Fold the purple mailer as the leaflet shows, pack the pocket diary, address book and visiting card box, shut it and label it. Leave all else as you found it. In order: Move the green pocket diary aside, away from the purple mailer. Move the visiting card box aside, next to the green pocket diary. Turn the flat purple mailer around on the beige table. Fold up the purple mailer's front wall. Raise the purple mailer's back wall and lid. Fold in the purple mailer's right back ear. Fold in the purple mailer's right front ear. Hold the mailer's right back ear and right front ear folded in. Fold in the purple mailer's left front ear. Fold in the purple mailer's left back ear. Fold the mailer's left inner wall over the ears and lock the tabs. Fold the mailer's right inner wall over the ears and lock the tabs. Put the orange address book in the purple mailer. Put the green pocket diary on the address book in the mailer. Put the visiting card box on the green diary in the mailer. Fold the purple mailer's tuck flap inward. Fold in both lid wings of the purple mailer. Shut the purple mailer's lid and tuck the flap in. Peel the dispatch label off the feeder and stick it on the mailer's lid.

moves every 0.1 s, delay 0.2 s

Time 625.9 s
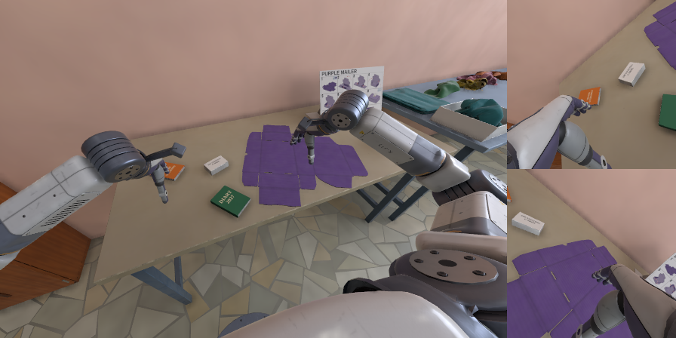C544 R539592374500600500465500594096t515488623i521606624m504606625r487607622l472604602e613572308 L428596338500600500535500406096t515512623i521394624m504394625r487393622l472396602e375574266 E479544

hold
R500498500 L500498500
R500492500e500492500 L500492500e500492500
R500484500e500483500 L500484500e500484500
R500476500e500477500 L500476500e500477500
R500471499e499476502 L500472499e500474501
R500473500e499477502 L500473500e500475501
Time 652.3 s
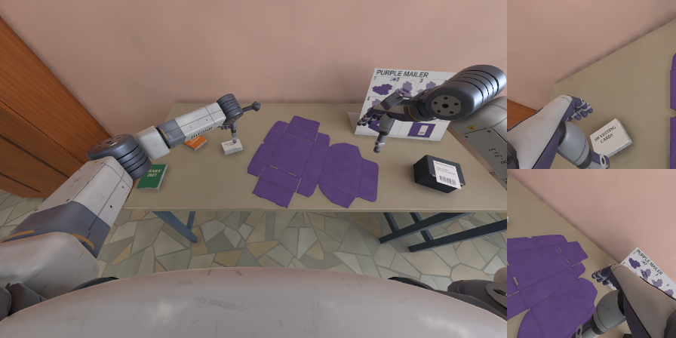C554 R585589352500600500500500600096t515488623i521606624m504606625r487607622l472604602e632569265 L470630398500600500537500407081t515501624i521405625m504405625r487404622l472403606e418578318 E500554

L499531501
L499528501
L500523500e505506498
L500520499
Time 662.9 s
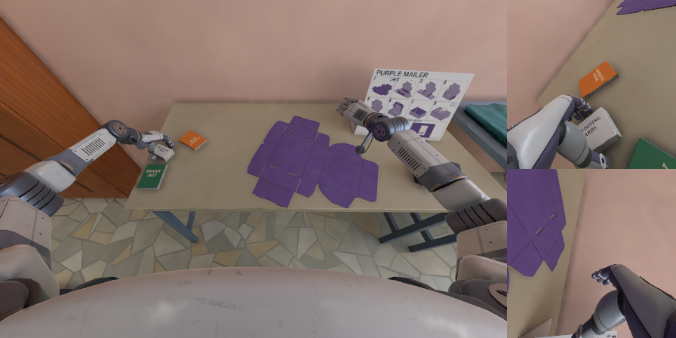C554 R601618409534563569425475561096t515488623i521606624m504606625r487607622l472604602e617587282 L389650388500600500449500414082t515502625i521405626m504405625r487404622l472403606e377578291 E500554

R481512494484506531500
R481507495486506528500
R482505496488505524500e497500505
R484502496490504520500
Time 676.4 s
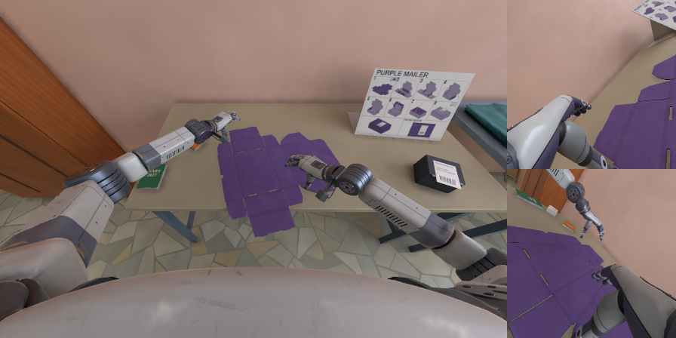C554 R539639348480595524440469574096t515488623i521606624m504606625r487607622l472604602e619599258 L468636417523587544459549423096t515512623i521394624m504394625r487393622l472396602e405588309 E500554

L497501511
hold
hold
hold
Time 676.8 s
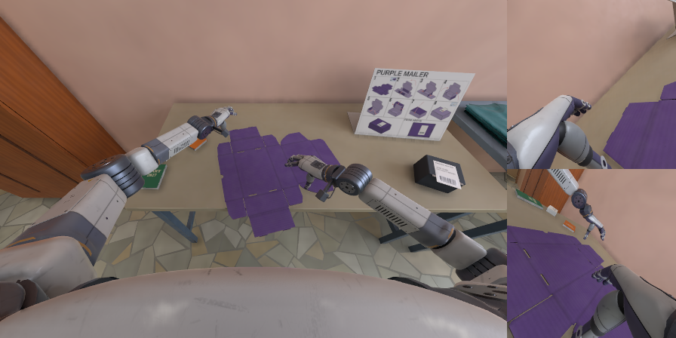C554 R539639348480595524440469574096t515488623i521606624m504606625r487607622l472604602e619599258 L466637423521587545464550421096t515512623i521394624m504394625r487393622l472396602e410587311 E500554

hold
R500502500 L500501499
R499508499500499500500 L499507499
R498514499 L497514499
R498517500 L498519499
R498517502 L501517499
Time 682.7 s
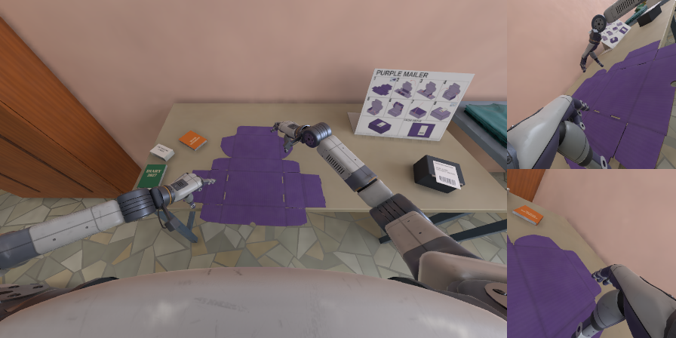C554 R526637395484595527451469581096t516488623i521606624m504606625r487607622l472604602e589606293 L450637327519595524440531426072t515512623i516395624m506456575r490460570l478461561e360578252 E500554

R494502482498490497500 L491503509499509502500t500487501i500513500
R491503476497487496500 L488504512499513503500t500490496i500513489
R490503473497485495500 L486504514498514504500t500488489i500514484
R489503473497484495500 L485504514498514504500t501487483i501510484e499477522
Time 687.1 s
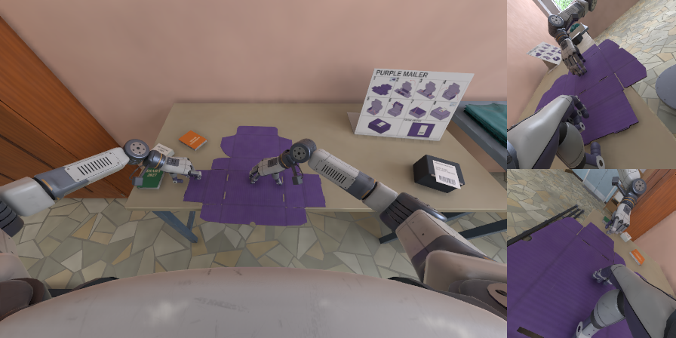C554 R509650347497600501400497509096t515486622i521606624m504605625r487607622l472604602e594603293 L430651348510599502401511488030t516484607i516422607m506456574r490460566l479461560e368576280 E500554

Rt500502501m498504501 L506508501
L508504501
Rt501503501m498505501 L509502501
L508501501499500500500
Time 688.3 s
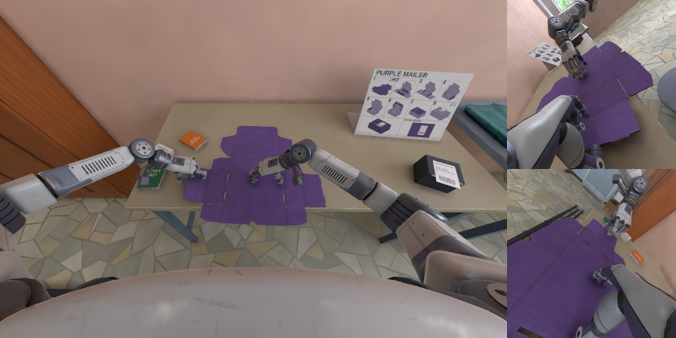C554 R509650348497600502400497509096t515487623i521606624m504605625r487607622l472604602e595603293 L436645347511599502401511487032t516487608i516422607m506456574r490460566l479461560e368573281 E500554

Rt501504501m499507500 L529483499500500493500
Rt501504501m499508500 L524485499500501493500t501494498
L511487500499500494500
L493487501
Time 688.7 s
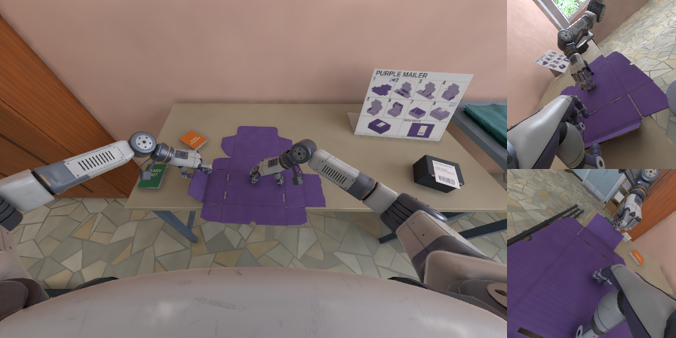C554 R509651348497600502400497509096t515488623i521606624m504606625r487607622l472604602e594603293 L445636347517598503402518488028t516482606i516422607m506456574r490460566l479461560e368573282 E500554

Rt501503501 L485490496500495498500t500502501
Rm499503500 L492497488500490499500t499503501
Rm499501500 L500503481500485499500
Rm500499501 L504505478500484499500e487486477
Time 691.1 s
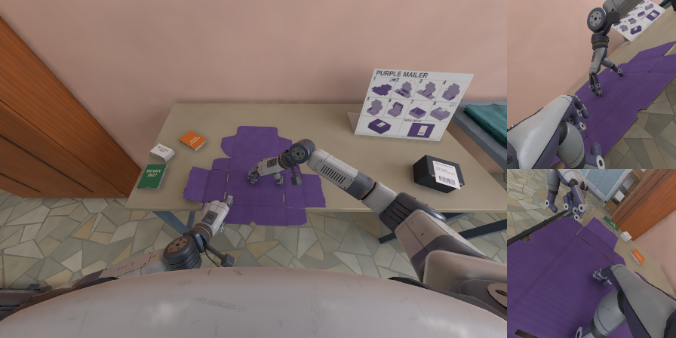C554 R508651347498600501400498509096t515489623i521606624m504610625r487607622l472604602e594603293 L475645309512591540473541413030t516484607i516422607m506456574r490460566l479461560e385614240 E500554

hold
Rm502482503
Rm502482502 L500501501
Rm502481502
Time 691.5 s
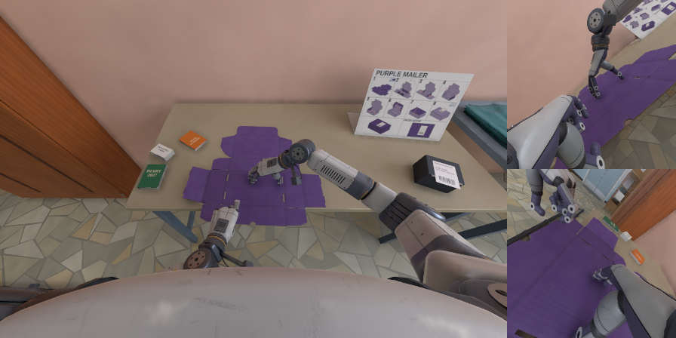C554 R508651347498600502400497509096t515489623i521606624m504609625r487607622l472604602e594603293 L480646308510590543480544412030t516484607i516422607m506456574r490460566l479461560e392619236 E500554

hold
Rm501482502 L500509501
Rm501483503 L500519502e499500500
L500526503e500501501
L501524505
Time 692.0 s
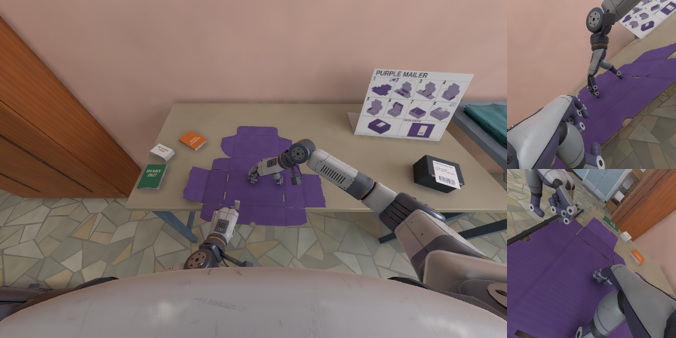C554 R508651348497600502400497509096t515489623i521606624m504605625r487607622l472604602e594603293 L480650308509590543480544412030t516484607i516422607m506456574r490460566l479461560e392619235 E500554

Rm501487502 L501517510
Rm501488502 L501509516
Rm501489502 L501502518499500500500
L501498516498500500500
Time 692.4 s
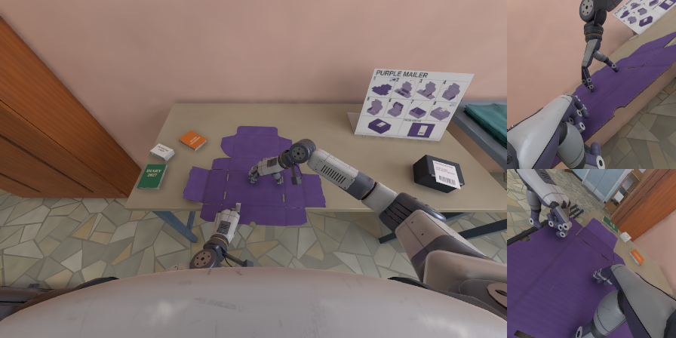C554 R508650348497600502400497509096t515490623i521606624m504603625r487607622l472604602e594603293 L480656311510590543480544412030t516484607i516422607m506456574r490460566l479461560e393620237 E500554

Rm501490502 L501496511496500501500
Rm501491502 L500495506495500501500
L500494504494500501500
Rm501492502 L500493503493500502500
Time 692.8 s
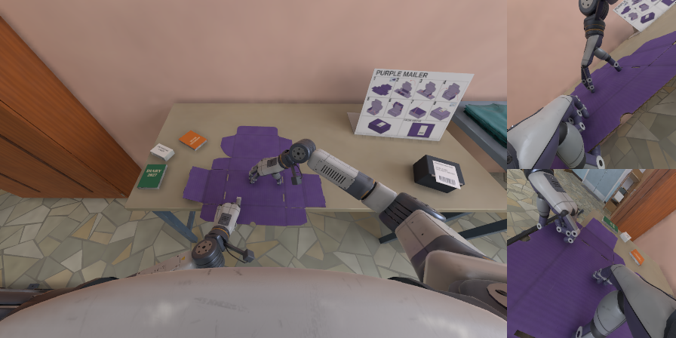C554 R508650348497600502400497509096t515490623i521606624m504603626r487607622l472604602e594603293 L480655315509592539480540411030t516484607i516422607m506456574r490460566l479461560e394621241 E500554

L501492504493500502500
Rm501493502 L501492504492500502500
L501491507491499502500
Rm501494502 L501488509491500502500
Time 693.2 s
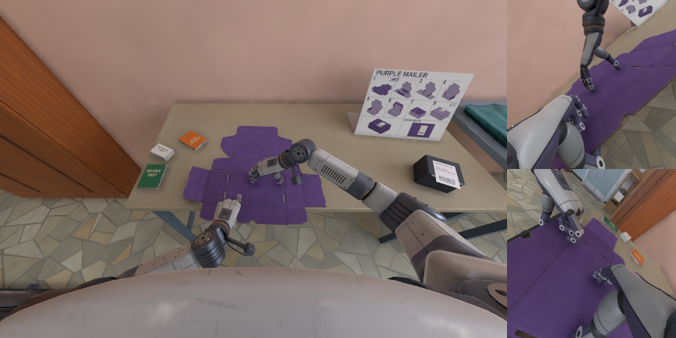C554 R508650348497600502400497509096t515490623i521606624m504604626r487607622l472604602e594603293 L480653316507595531479531407031t516485607i516422607m506456574r490460566l479461560e395621245 E500554

L501481515493500501500t500498499
Rm500495502 L501474523495500501500e507500531
L502474531e509499535
Rt501501500m501496502 L503480537t499497498
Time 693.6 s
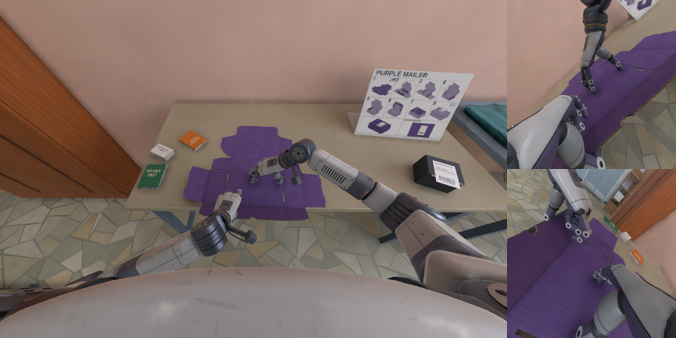C554 R509650348497600502400497509096t515491623i521606624m504604626r487607622l472604602e594603293 L480647320505598522479522405032t516486608i516422607m506456574r490460566l479461560e397622254 E500554

L502490541t499496498
L502499542
Rm502497502 L502507539
L502513533
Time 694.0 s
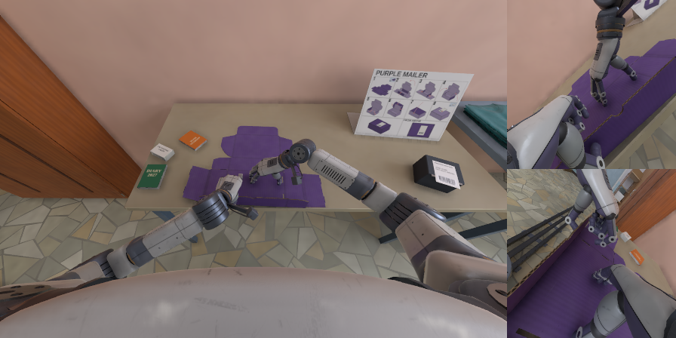C554 R509650348497600502400497509096t515491623i521606624m503605626r487607622l472604602e594603293 L481642333504598520478521405030t516484607i516422607m506456574r490460566l479461560e401621265 E500554

L500509517
Rm501497501 L499498499
Rm502498501 L498493485500500500500
L498494475e492500488
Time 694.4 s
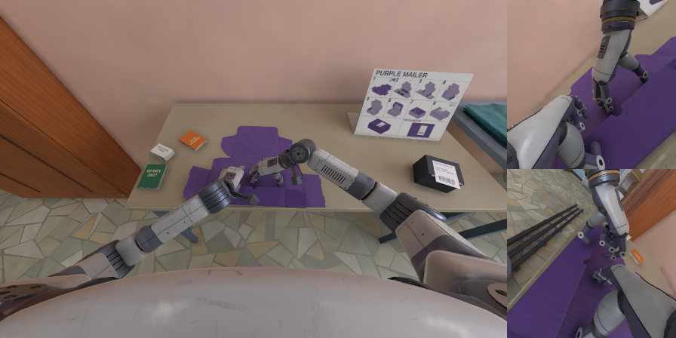C554 R509650348497600502400497509096t515491623i521606624m504605626r487607622l472604602e594603293 L481643340504598520478521405029t516483606i516422607m506456574r490460566l479461560e403621268 E500554

R502512498498499497500t501501500m501499501 L498497472
Rm501499501 L498500475t500501500
Rm501499501 L499501485
Rm501499501 Lt500502500
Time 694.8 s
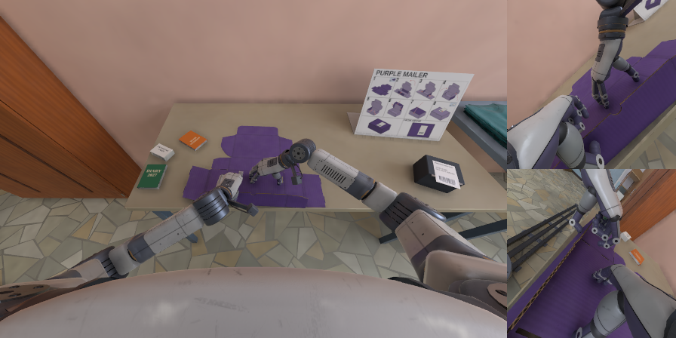C554 R509650348497600502400497509096t516491623i521606624m504605626r487607622l472604602e594603293 L481641329505598520478521405028t516482606i516422607m506456574r490460566l479461560e400622263 E500554

L500501500
Rm501500501
Lt500501500
hold
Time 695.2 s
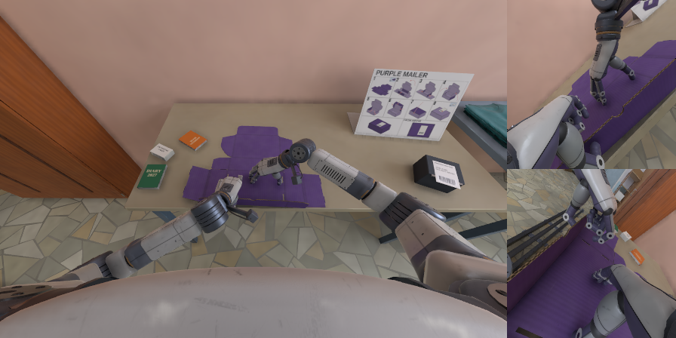C554 R509650348498600501400497509096t516491623i521606624m504605625r487607622l472604602e594603293 L481641327504598520478521405029t516483607i516422607m506456574r490460566l479461560e400622261 E500554

Lt500501500
Rm501501501 L500502502t500501500
hold
hold
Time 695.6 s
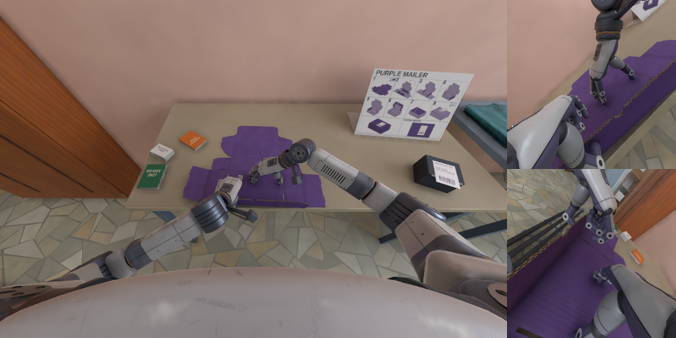C554 R509650348498600502400497509096t516491623i521606624m504605625r487607622l472604602e594603293 L481641327504598520478521405030t516484607i516422607m506456574r490460566l479461560e400622261 E500554

hold
L501501501i500501500
Rm501502501 L503502498499499500500i500505500
L506502494498498500500
L508503493498498500500i500505500
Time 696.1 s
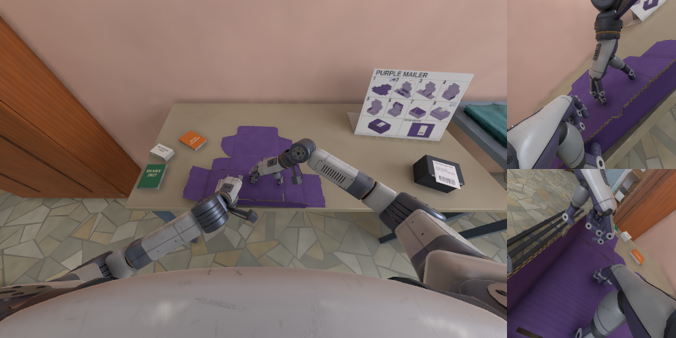C554 R509650348498600501400497509096t516491623i521606624m504605625r487607622l472604602e594603293 L481641327504598520479521404030t516485607i516423608m506456574r490460566l479461560e400622261 E500554

L508503493498498501500i500505500
Rm501502501 L508503493498498501500i500505500
L507502494498497501500i500505500
Rm501503501 L507502495498498500500i500505500
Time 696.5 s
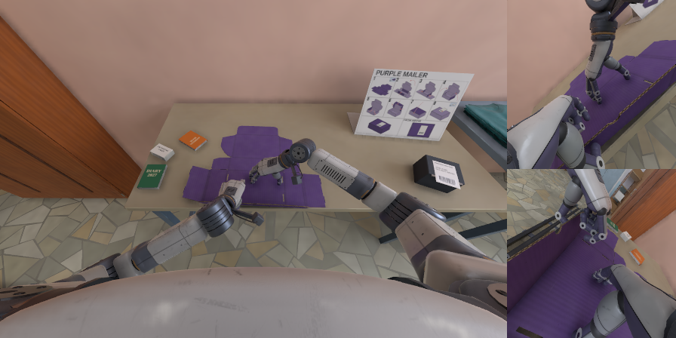C554 R509650348498600501400498509096t516492623i521606624m504606625r487607622l472604602e594603293 L484642324503598518481518403026t516484607i517430608m506456574r490460566l479461560e405625260 E500554

L506503495498498500500i500505500
L505503495i500505500
Rm501503500 L504502496498499500500i501505500
L504502497498499500500i501505500
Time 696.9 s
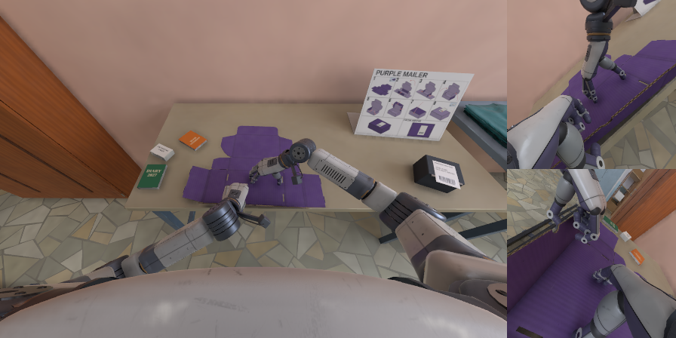C554 R509650348498600502400497509096t516492623i521606624m504606626r487607622l472604602e594603293 L487643321502599516484516403024t516484607i517435608m506456574r490460566l479461560e408626259 E500554

L503501498i501505500
L503501498499499500500i500505500
L502501499i500505500
Rt500500501m501504501 Li500505500
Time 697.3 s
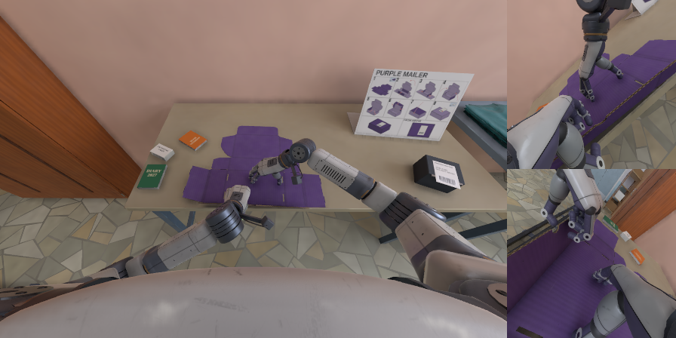C554 R509650348498600501400498509096t516492623i521606624m504606625r487607622l472604602e594603293 L488643319502599514485514402021t516484607i518441608m506456574r490460566l479461560e410627259 E500554

L501501501i501505500
Lt500499500i500501499
Rt500500499m500504500 L500501501t501493499i501505497m500500499r500500499l500500499
Lt500497500i500503500m500500501r500499500l500501500
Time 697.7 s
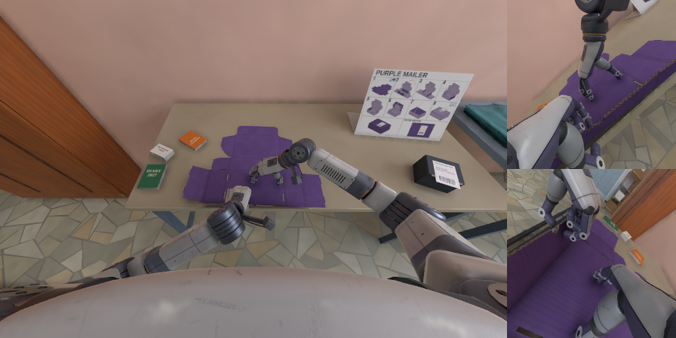C554 R509650348498600501400498509096t516492624i521606624m504606626r487607622l472604602e594603293 L489643319502599514486514402018t516484607i519446608m506456574r490460566l479461560e411627259 E500554

Lt501494499m500500501r500499500
Rt500501501 Lt501495500i500501501m500500501
Rt500501501m501504500 Lt501495500
Lt501495500r500501500
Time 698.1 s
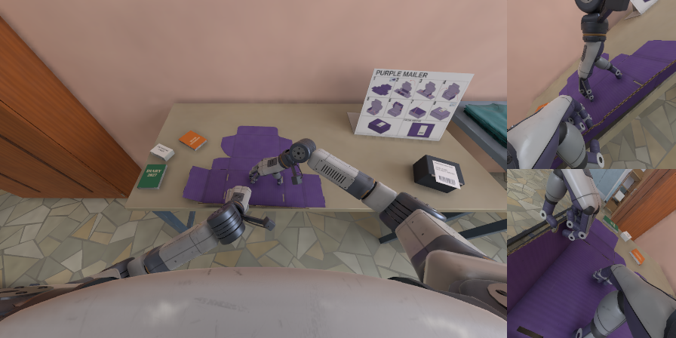C554 R509650348498600501400498509096t516492623i521606624m504606625r487607622l472604602e594603293 L488643319502599514486514402010t517477606i519449608m506457574r490459566l478461560e411627259 E500554

R501506498 Lt501495500
R501496498 Lt500495500
R500482499 L500498502500498500500t500495500l500499500
R499468503499499499500t500497500 L501493501500497500500t500495500
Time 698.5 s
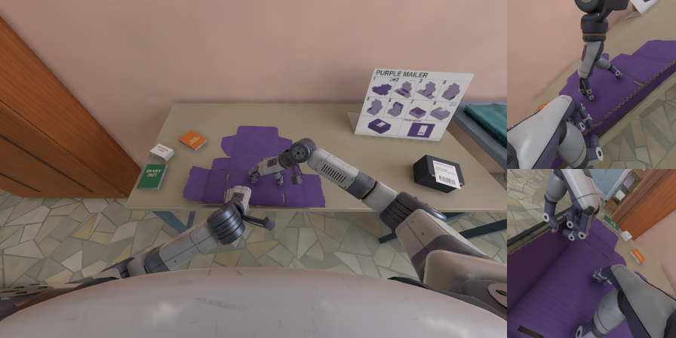C554 R509650347499600500400499509096t515493624i521606624m504609625r487607622l472604602e594602293 L488643319502599514486514402003t518471607i519449608m506457574r490460566l478462560e411627258 E500554

R500469511500496499500t500495500m499497500 L501494500500496500500t500495500
R500483520500491500500 L502501500500496500500t501493497i502507496m500500499r500499499l501500499e506501501
R500495528500487500500 L501507500500496501500t502486492i503514490m500500497r500500497l501500497e503501500
R499500531500486500500m500499500 Lt503481488i503519485
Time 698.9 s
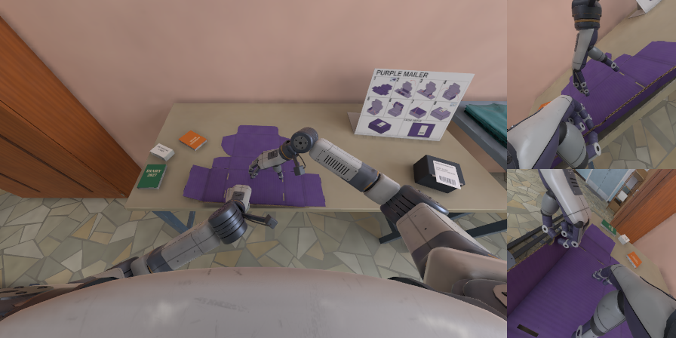C554 R509640351500600500400500503096t515488623i521606624m504608625r487607622l472604602e593598298 L489642319502599514490514401000t518466607i521449608m506457574r490460566l478461560e413628259 E500554

R499501531500486500500 L500505500i500517487m500500497r500500497l501500497
R500501530500486500500 Lt502481488m500500497r500500497l501500498
R500500530500486500500 Li503516489m500500497r500500497l500500498
R500500529500486500500 Lt502481487m500500497r500500497l500500498
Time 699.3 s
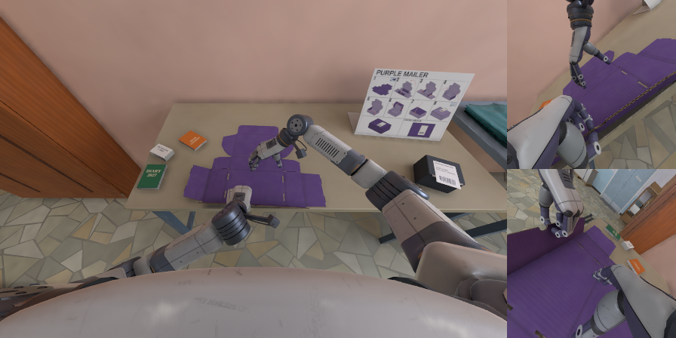C554 R509640362500600500401500484096t515488623i521606624m504607625r487607622l472604602e583595307 L489642319501599515492515401000t518466607i520451606m506456570r490460562l479461556e414628259 E500554

R499500526500488499500
R499500521500490499500 Li503516490m500500497r500499497l500499498
R500500514500494500500
R500501507501497500500 Lm500500497l500499498
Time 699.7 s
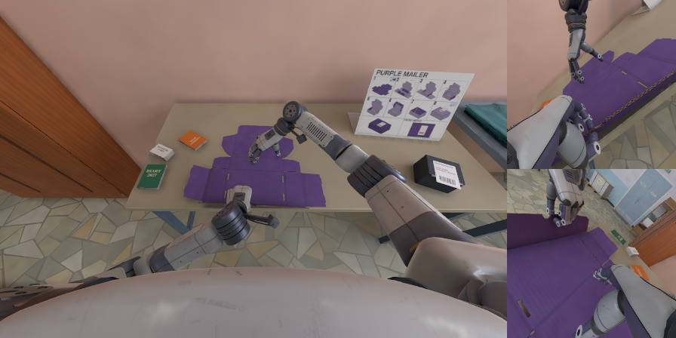C554 R509640372500600499405500467096t515488623i521606624m504607625r487607622l472604602e571589315 L489642319501599515492515401000t518466607i520451606m506456567r491460559l479460554e414628259 E500554

R501501502 Lm500500497r499499498l500499498
hold
hold
R506509499499503500500 Lm500499499r500498499
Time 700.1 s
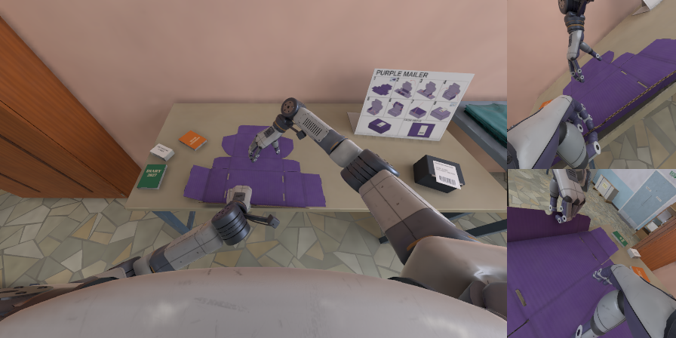C554 R509640374500600500406500465096t515488623i521606624m504607625r487607622l472604602e569588316 L489642319501599515492515401000t518466607i520451606m506456563r490459556l478459551e414628259 E500554

R511518499499506500500
R512524499500506500500
R507523500e504507495
R503522500500502500500e500505497 L500501502498503500500
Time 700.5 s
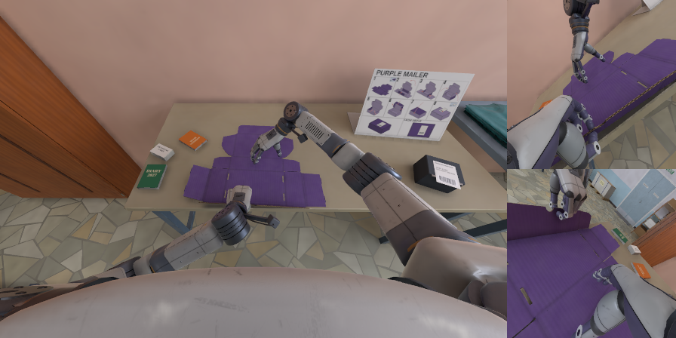C554 R512645374500600500405500470096t515488623i521606624m504607625r487607622l472604602e571591314 L489642319501599515492515401000t518466607i520451606m506455563r490457556l478459551e414628259 E500554

R501519500 L500497504497506500500
R500512500500500500500 L501484511493506501500
R500509500 L501470516488503502500
L502459523486501502500
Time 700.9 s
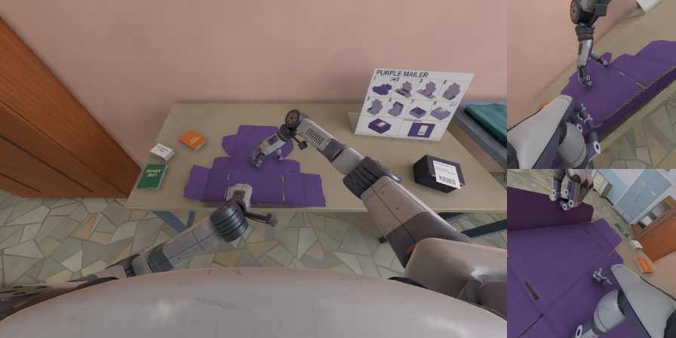C554 R513651374498600500404498472096t515488623i521606624m505607624r487607622l472604602e571592313 L489640321501599511487511402000t518465607i520450608m506455563r490457556l478459551e414628263 E500554

L502459525485501502500e533487551
Rt499500500m498500502 L502462528485501502500e525478557
L502466530485500502500e515469560
L502472532485500502500e503459560
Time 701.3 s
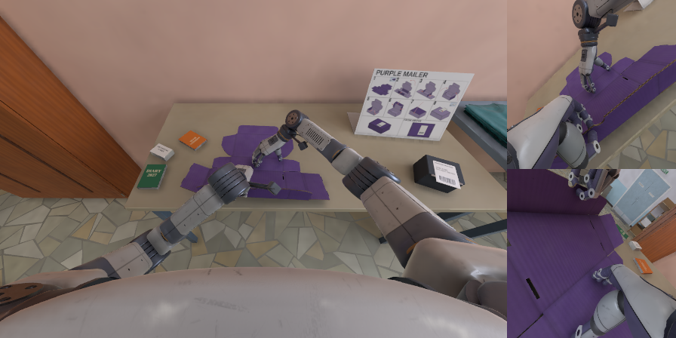C554 R512651374498600500404498471096t516488623i521606624m505606624r487607622l472604602e571592313 L489625329499600492485492401000t518464606i520451608m506455563r490457556l478459551e425623281 E500554

Rt499500500 L502477533485500502500e495453556
L502480533486500502500i504516486l500499500e496454547
Rm498501502 L502482533486500502500e499458539
L502487529489500501500e500464530
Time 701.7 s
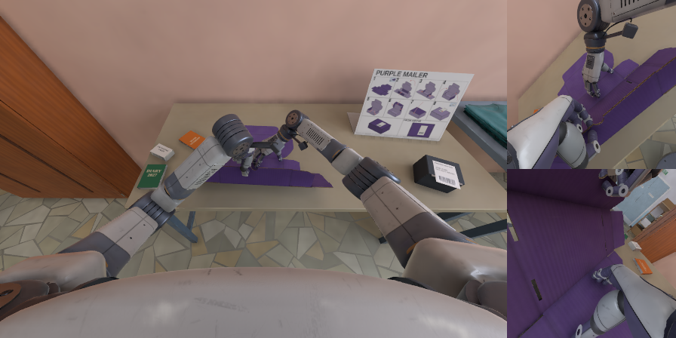C554 R512651374497600500404497471096t515487623i521606624m505606625r487607622l472604602e571592313 L490615340496596473486472405000t518464606i519451608m506455563r490457556l478458551e425607303 E500554

Rm497501501 L502492522492500501500e498472521
Rt499500500 L501499506499500500500e490483509
L500505491505500499500e481493500
L499512476511500498500e471498493
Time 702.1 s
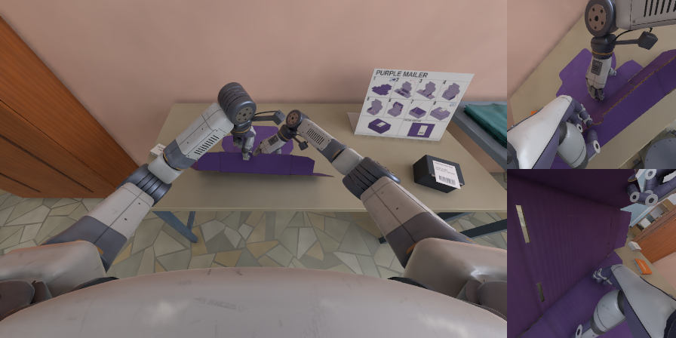C554 R513651374497600500404497471096t515488623i521606624m504606625r487607622l472604602e571592313 L491611348494592462487462409000t518464606i519451608m506455563r490457556l478458551e424595312 E500554

L498518469514501498500e467500490
Rm498502501 L498523466515501498500e470507484
L498527466515500498500e476515480
L498531467515500497500
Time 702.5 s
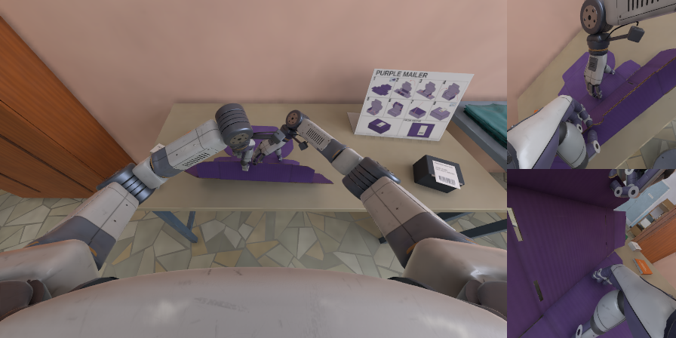C554 R512651374497600500404497471096t515487623i521606624m504606625r487607622l472604602e571592314 L490617338496598479486478403000t518464606i519451608m506455562r490457556l478458551e412595308 E500554

L498534470514500497500
Rm497502501 L498531476512501498500
L499525483509500499500
L499515491
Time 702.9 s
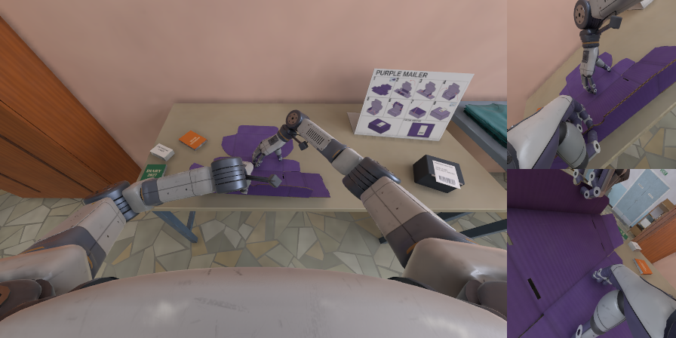C554 R513650374497600500404497471096t515488623i521606624m504606625r487607622l472604602e571592313 L489629326500600498486498401000t518464606i519451608m506455562r490457556l478458551e405603299 E500554

hold
hold
hold
Rm497502500 L500501501t501487492i503514490
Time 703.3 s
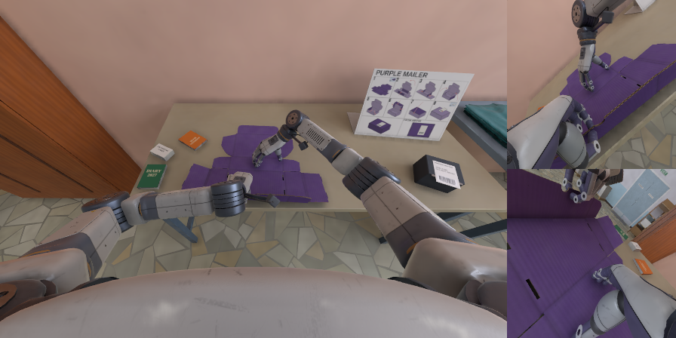C554 R512651374497600500404497471096t515488623i521606624m504606625r487607622l472604602e571592313 L489633324500600503486503401000t518464606i519450608m506455563r490457556l478458551e404605296 E500554

R500509500 Lt500495498i501505497
Lt500501500i500499500
Lt500503500i499497501
Lt500505499i499495500
Lt499512500i498482499m500501505r500502504l501502503
Lt499508500i498486499m500501504r500501504l500501503
Lt500501500m500501509r500502507l500501504
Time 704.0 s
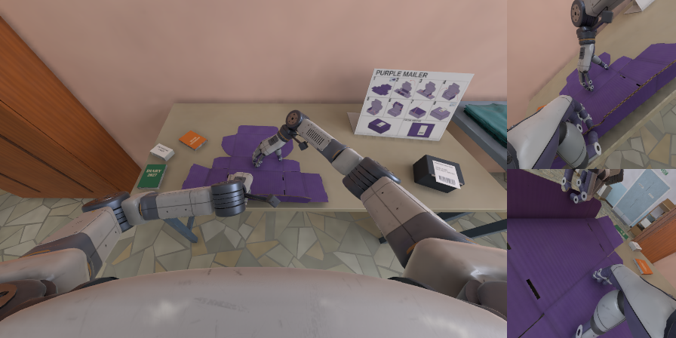C554 R513651374497600500404497471096t515488623i521606624m504607625r487607622l472604602e571592313 L489633324500600502486502401003t518469606i519446608m506455563r490457556l478458551e404605296 E500554

Rt501500500 Li500499500m500500506l500501502
Rm498502501 Lt500497500m500500506r500500504l501502504
L499499501r500500502l501501504
L499491499m500500502r500500502
